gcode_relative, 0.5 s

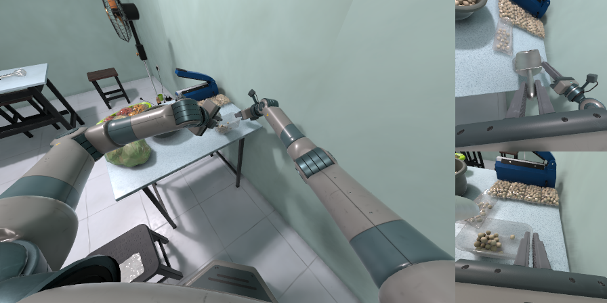R 917 87 63, 57 56 -60, 70 -71 0, 8. L 692 156 171, 75 -15 -65, 50 -50 70, 21. Camera 134 15 602, 66 11 -74, 17 -99 0

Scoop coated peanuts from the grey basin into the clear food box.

T1 G91 G1 X0.0 Y0.0 Z0.0 A0.0 B0.0 C0.0 S7.4
T2 G91 G1 X-12.7 Y17.8 Z-43.2 A24.4 B0.7 C10.7 S0.4
